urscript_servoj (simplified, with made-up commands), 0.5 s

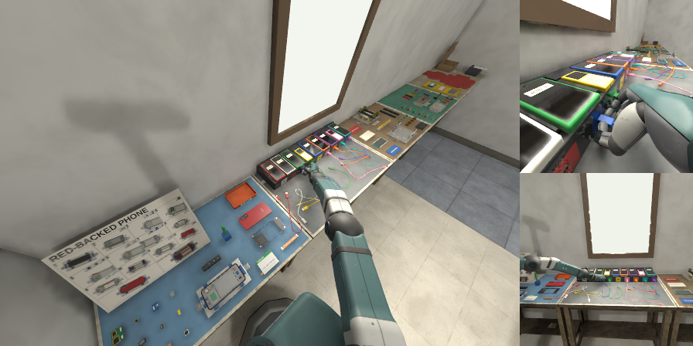R joints -45 89 36 1 53, 630 616 19, -3 65 -76, 99 9 4, 4, tips 19 33 107, 18 59 108, 6 45 63. Torso joints 698. Base. Head 52 50. Camera -11 232 826, 39 51 -77, 79 -62 0
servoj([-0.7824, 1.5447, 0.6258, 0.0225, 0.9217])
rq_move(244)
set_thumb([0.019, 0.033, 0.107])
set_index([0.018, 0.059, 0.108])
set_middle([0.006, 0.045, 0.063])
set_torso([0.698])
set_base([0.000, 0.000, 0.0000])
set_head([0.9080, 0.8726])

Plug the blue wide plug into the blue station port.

servoj([-0.7824, 1.5444, 0.6276, 0.0210, 0.9230])
rq_move(255)
set_thumb([0.022, 0.060, 0.087])
set_index([0.024, 0.034, 0.089])
set_base([0.000, 0.000, 0.0023])
